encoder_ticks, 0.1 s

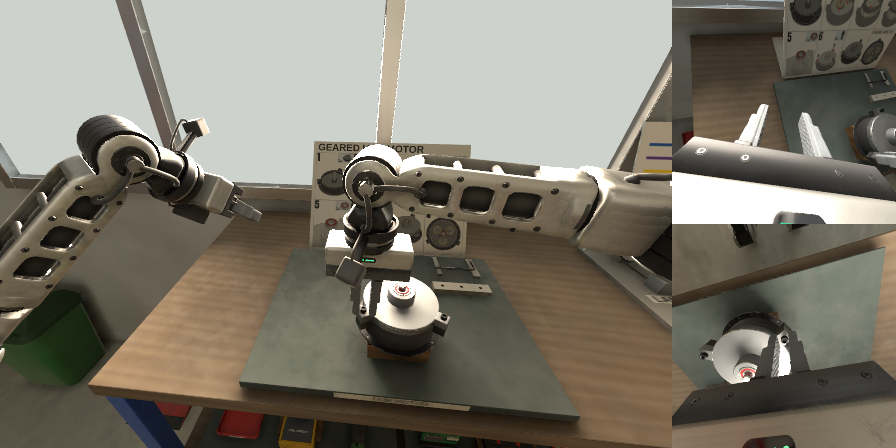R joints 95 16 -90 93 -84 92 -102, 421 -7 125, -1 0 -100, 2 100 0, 14. L joints 53 45 -26 112 -122 88 18, 536 218 215, 65 -28 -71, -39 -92 0, 44. Torso joints 403. Base. Camera 130 9 441, 86 8 -51, 10 -100 0
3134,2226,1027,3107,1087,3090,893,14,2650,2557,1747,3323,659,3049,2253,44,403,0,0,2048

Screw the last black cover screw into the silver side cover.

3132,2223,1028,3101,1089,3095,583,14,2649,2557,1747,3322,659,3048,2253,44,404,0,0,2048
